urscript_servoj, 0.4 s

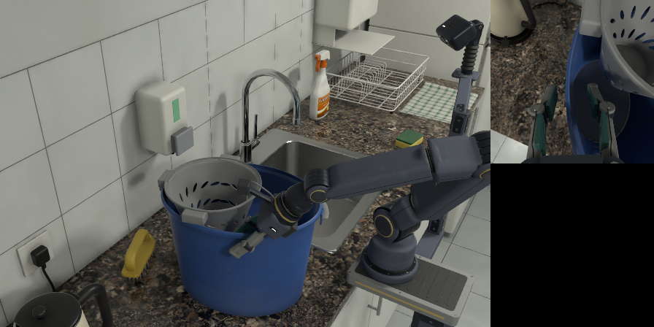R joints 22 -36 66 130 23 28 6, 353 277 1152, 65 20 -73, 42 -90 12, 43. Camera -133 991 1877, 47 -71 -53, -84 -55 -1
servoj([0.3891, -0.6275, 1.1518, 2.2686, 0.3974, 0.4948, 0.1112])
rq_move(140)

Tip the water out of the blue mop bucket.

servoj([0.4114, -0.6155, 1.1795, 2.2729, 0.3990, 0.4705, 0.1124])
